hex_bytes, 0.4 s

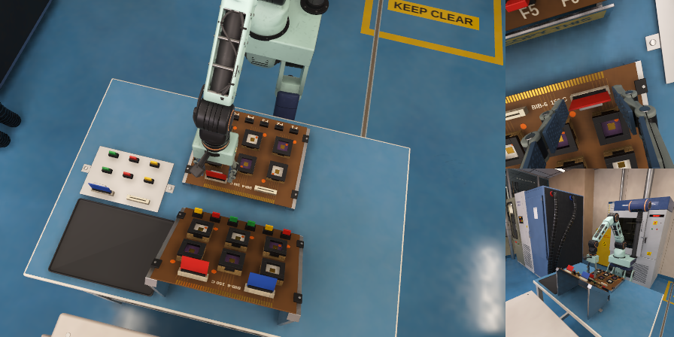R -26 993 419, 0 100 -2, -97 0 22, 67. Base. Camera 1918, 7 91 40, 100 -7 0

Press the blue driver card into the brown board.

8048067478008008007E8800800800
